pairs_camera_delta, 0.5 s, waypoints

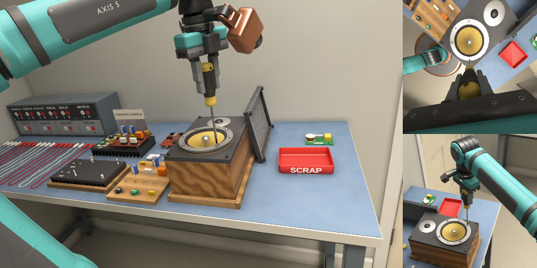R 16 -112 627, 16 89 42, 79 -37 50, 32. Camera 476, -15 -90 -42

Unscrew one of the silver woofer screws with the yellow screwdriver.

position x=+1 y=+6 z=+3 rotation rx=+7.6 ry=+44.3 rz=+20.5 grip=-10
